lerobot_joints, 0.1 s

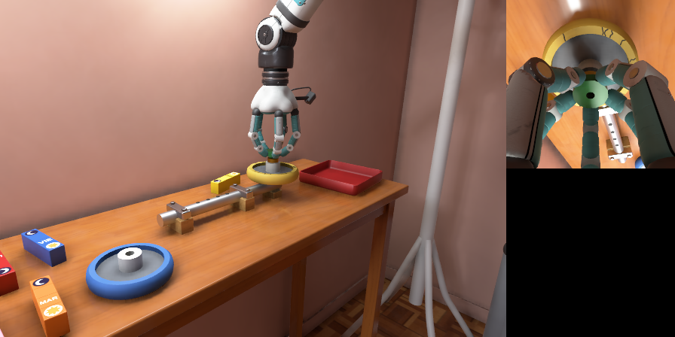R joints 0 64 73 0 43 -103, 700 0 115, 0 0 -100, -22 98 0, 28, tips 0 -22 146, 21 -7 147, 14 18 146, -13 18 146, -22 -7 146. Torso joints 853. Camera 225 644 311, 61 -74 -29, -77 -64 1
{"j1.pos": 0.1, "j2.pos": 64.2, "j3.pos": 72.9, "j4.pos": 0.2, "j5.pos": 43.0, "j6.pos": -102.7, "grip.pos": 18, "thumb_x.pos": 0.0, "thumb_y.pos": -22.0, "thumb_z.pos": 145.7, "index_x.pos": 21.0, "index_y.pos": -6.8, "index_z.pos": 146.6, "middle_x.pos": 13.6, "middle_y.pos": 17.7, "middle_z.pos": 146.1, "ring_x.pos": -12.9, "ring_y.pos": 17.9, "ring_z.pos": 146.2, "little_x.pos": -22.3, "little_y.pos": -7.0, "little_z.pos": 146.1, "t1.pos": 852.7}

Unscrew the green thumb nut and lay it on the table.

{"j1.pos": 0.1, "j2.pos": 64.2, "j3.pos": 72.9, "j4.pos": -0.1, "j5.pos": 43.2, "j6.pos": -129.0, "grip.pos": 9, "thumb_x.pos": 0.0, "thumb_y.pos": -10.3, "thumb_z.pos": 139.9, "index_x.pos": 1.1, "index_y.pos": -2.5, "index_z.pos": 136.4, "middle_x.pos": 2.2, "middle_y.pos": 2.2, "middle_z.pos": 136.2, "ring_x.pos": -0.3, "ring_y.pos": 3.5, "ring_z.pos": 136.2, "little_x.pos": -4.2, "little_y.pos": 0.5, "little_z.pos": 136.1, "t1.pos": 852.8}
